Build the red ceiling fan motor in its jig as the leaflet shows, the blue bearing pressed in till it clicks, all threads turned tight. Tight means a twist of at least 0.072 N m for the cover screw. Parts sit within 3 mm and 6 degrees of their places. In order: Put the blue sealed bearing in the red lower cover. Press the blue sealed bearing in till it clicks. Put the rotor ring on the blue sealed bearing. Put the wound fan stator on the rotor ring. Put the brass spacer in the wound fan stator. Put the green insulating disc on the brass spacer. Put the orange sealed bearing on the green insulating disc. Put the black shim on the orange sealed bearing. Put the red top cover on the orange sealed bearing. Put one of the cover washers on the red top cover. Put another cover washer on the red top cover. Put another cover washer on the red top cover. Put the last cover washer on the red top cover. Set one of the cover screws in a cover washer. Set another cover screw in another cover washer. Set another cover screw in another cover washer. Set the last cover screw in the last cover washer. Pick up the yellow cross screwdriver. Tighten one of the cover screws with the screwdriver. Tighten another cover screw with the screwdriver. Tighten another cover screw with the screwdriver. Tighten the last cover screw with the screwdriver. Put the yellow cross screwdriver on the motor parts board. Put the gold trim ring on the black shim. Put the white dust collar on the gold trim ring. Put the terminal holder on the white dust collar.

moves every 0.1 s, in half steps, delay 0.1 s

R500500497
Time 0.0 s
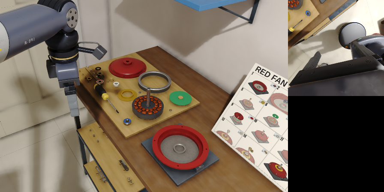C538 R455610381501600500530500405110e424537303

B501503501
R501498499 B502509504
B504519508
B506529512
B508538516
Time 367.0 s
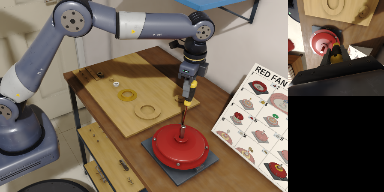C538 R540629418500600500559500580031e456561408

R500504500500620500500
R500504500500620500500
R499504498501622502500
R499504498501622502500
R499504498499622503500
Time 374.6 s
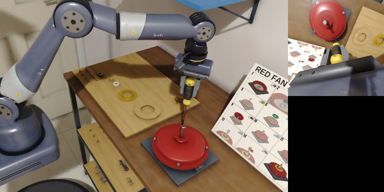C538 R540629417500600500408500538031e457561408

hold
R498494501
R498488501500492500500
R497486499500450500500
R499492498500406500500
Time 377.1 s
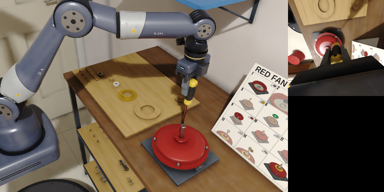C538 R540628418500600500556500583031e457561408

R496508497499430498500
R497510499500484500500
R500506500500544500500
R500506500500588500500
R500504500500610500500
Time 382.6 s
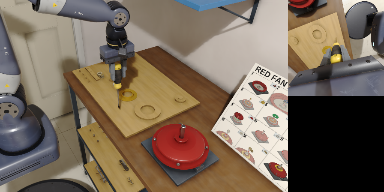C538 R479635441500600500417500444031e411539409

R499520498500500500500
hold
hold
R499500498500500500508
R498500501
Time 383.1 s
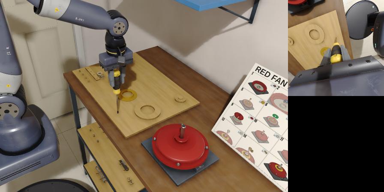C538 R479638441500600500417500444031e412539409

R491502513
R479506530
R465514548
R458522560
R457532563
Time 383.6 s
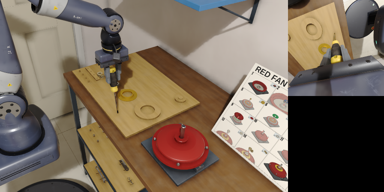C538 R473640449500600500417500444032e411539411

R458540560
R461550557
R462552554
R465558548
R470562543
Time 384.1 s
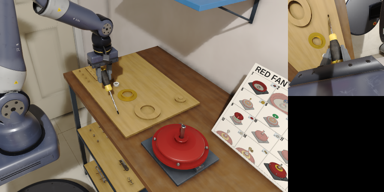C538 R462652465500600499417500444032e414541418

R473568537
R477570531
R484562523
R489554514
R493540508
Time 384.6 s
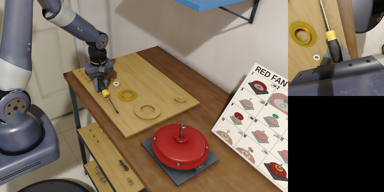C538 R457670474500600500417500444032e421546431

R497528504
R498512501
R499504498
hold
hold
R499498498
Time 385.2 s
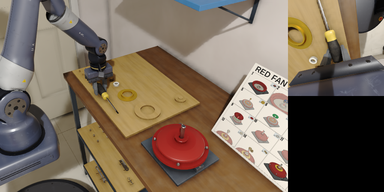C538 R456675475500600500417500444032e424549436

hold
R501498497
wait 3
R501498497500500500524
hold
hold
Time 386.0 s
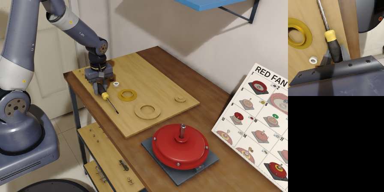C538 R456675475500600500417500444039e424549436

hold
R499500498
hold
hold
hold
R499482498
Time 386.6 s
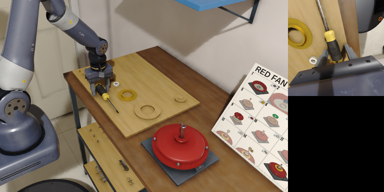C538 R456675475500600500417500444056e424549436

R499464498
R502442499500498500500
R509428500500498500512
R528436498500496500500
R549458496500494500500
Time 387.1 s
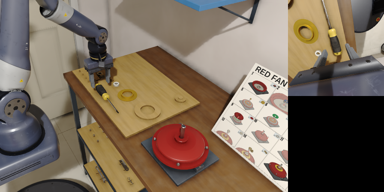C538 R459660475500600500418500443068e418544428

R574490498500490500500
R591516496500486500500
R595536494500488500500
R584544495500490500500
R561536497
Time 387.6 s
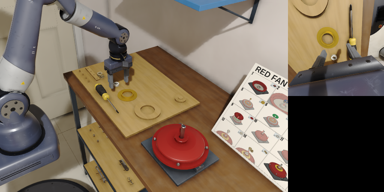C538 R479664474499600500424499435068e429549431

R539524497
R517512498501500497500
hold
hold
hold
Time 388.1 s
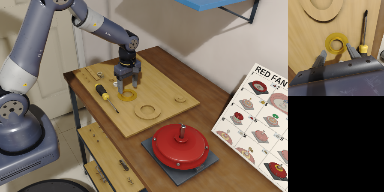C538 R486668474500600500425500434068e437554434

hold
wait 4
R499512494
R499526489
R498530492
R498524496
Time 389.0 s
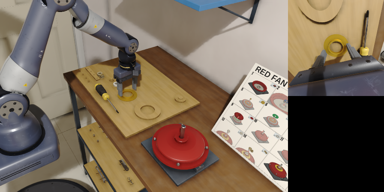C538 R486672473500600500425500434068e438555435

R499512498
hold
R499500498
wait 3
R499498498500500500495
hold
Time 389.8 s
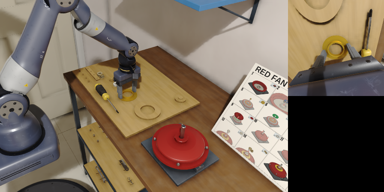C538 R486675473500600500425500434068e439556436

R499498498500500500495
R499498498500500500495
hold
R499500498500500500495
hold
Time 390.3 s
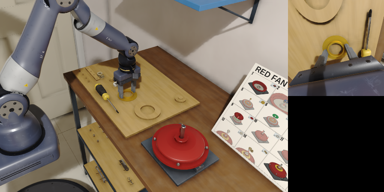C538 R486675473500600500425500434055e439556436

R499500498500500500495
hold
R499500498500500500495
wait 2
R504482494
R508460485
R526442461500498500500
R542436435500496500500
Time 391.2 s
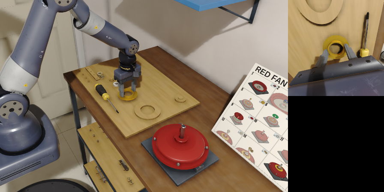C538 R487671471500600500425500434055e438554434

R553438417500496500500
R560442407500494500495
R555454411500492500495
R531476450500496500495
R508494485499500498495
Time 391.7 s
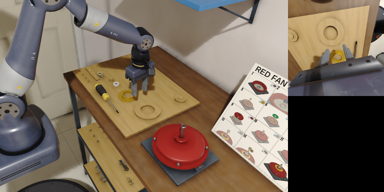C538 R502655448499600501428500430043e437549420

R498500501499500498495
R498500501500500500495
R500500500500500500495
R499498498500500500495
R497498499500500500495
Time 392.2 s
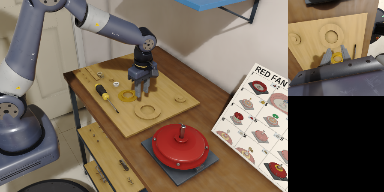C538 R502655448500600500428500430030e437549420

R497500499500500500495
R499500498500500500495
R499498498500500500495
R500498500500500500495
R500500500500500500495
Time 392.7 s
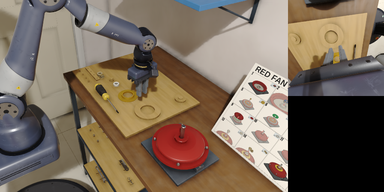C538 R502654448500600500428500430018e437549420

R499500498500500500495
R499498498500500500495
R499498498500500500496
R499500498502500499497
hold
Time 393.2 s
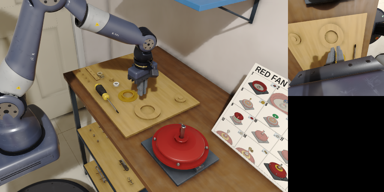C538 R502654448500600500428500430007e437549420

R497498499500500500497
R493504508
R486512522500500500540
R472524542500500500540
R458536560500500500540
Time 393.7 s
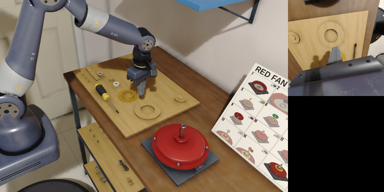C538 R501656450500600501428500430003e437550421

R450544573500500500540
R451544574500500500540
R460536559500500500538
R471524541
R484512521
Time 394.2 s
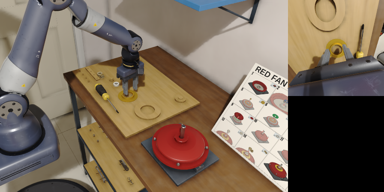C538 R488667470500600500428500430053e437553433

hold
hold
hold
hold
hold
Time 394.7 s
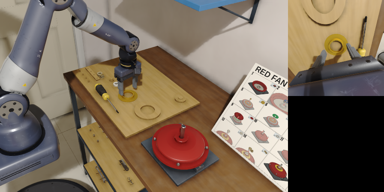C538 R487668471500600500428500430068e437553433

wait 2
R499502498
R499514498
R499526498
R497530499
R497524499
R499512498
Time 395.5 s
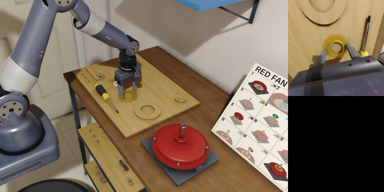C538 R487673471500600500429500430068e439555435

hold
R499500498
hold
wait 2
R499498498500500500493
hold
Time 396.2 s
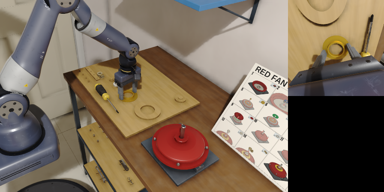C538 R487675471500600500429500430068e440556435

R499498498500500500493
hold
R499500498500500500493
hold
hold
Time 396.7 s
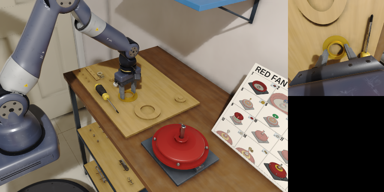C538 R487675471500600500429500430054e440556435

hold
R499500498500500500493
R499500498500500500504
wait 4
R504482494
R508462485
R524444462
R541436438500498500500
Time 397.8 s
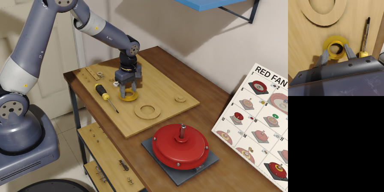C538 R488671470500600500429500430053e438554433

R554436419500496500500
R557444411499496498500
R559450405499494498500
R562452404500494500500
R562458404500494500500
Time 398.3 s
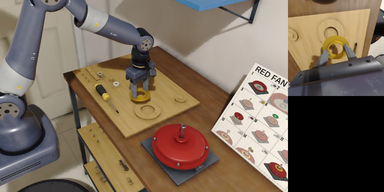C538 R502655449500600500431500428053e437549420

R562462404500494500500
R562464404499494498500
R564468403499494498500
R564470403498494501500
R563474401498496501500
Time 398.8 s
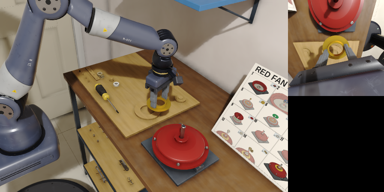C538 R519645422500600501435501424053e443551409

R562480404499496498500
R558488408
R543502433
R527514458
R510510484
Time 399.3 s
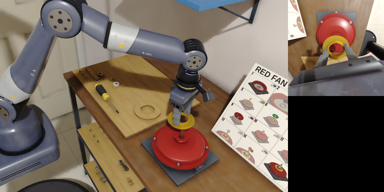C538 R536642397500600500438500422053e455559399

R502502495
hold
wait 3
R496498502
hold
hold
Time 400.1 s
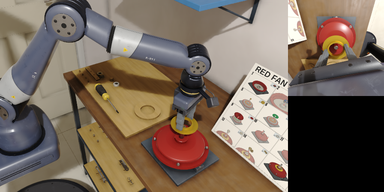C538 R536643396500600500438500422053e455560399

R498500501
hold
hold
R497506499
R497514499
R499516498
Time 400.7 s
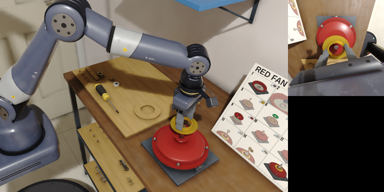C538 R536644396500600500438500422053e455560399

R499514498
hold
R498500501
hold
hold
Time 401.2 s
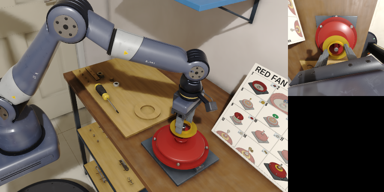C538 R536647396500600500438500422053e456560399

R497518499
R497538499
R497552499
R499554498
R499546498
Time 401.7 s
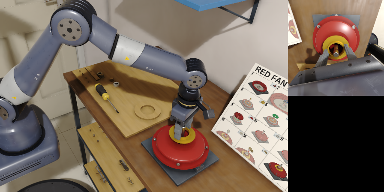C538 R536656396500600500438500422053e458562399

R498528501
R498512501
hold
hold
R498502501500500500511
hold
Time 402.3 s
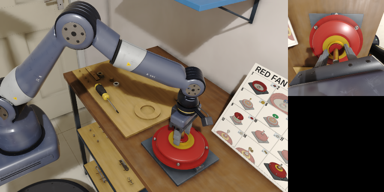C538 R536661396500600500438500422053e460564399

hold
hold
hold
hold
R497478499
R499454498
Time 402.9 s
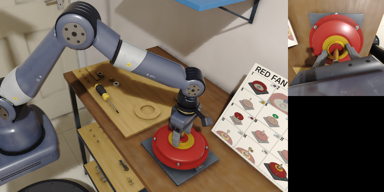C538 R536661396500600500438500422064e461565399

R500432500
R496424502
R490436511
R480458527
R461482557
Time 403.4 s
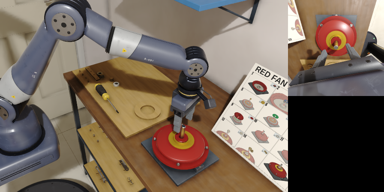C538 R535644397500600500438500422064e455560400

R442498583500500500493
R432510599
R429514603
R429518603501500502493
R429522601
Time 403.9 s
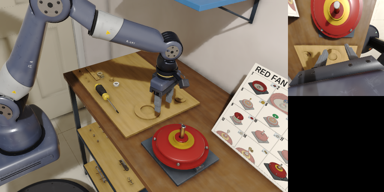C538 R519646422500600499438500422053e444552408

R428526603502498499493
R429524603502498499500
R429526601
R430528600
R429530603
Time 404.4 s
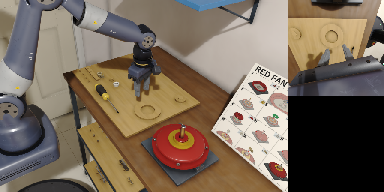C538 R500653450500600500438500421043e436548419

R430530600
R430530600
R432532599501498502500
R435536596
R440536588
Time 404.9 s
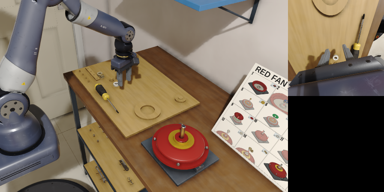C538 R479663481500600500439500421043e431552435

R452530567
R469524542
R486512518
R497504504
hold
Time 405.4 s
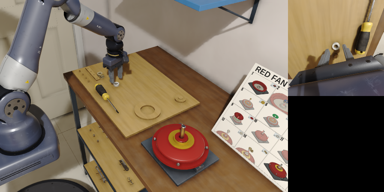C538 R472668492500600500439500421043e430555442

R501498497500500500500
R499498498
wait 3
R501498497
R502498495
hold
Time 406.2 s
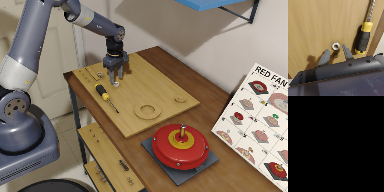C538 R472668491500600500439500421043e430555442

hold
hold
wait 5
R497516499
R498530501
R498532501
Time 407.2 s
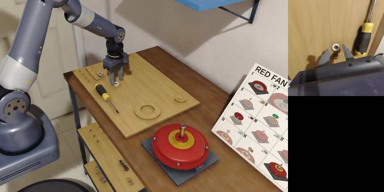C538 R472672491500600500439500421043e431556444

R499526498
R498514496
hold
hold
R499498498500500500496
hold
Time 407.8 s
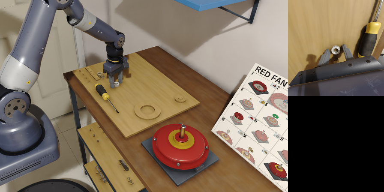C538 R472675491500600500439500421043e433558445

R500500500500500500496
hold
R499498498500500500496
hold
R501498497502500499496
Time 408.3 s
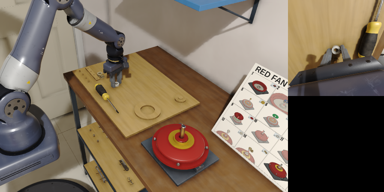C538 R472675492500600500439500421032e433558445

hold
R499498498500500500496
hold
R499500498
hold
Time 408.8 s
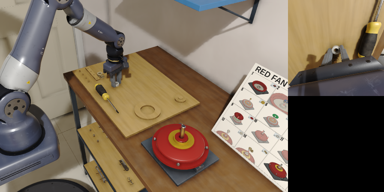C538 R472675492500600500439500421027e433558445

R499500498500500500496
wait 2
R503482492
R510464484
R526450461
R542448435
R555448416
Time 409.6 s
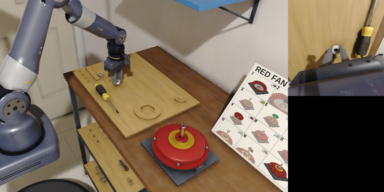C538 R475669488500600500439500421027e432554441

R559456410
R562462406
R563464405
R563466405500502500500
R562470404
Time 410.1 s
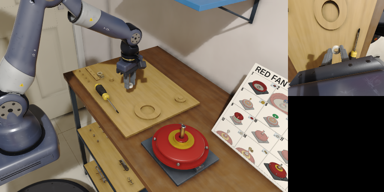C538 R493656461500600500439500421027e434549424

R564470403
R563472405
R565474404
R564476403
R562478404499502498500
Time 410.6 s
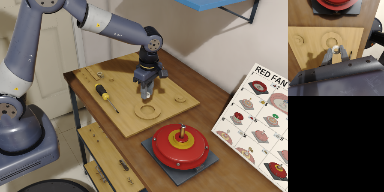C538 R509650437499600501438500421027e439549415

R564478403
R565480404
R565482404
R563484405
R558488412
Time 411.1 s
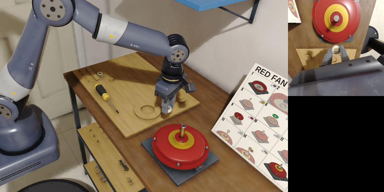C538 R526644411500600500438500422027e448554405

R542498435
R527504458
R511502481
hold
hold
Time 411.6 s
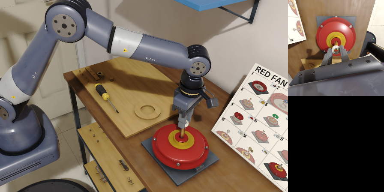C538 R536643395500600500438500422027e456560399

hold
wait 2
R496500502
hold
R498498501
hold
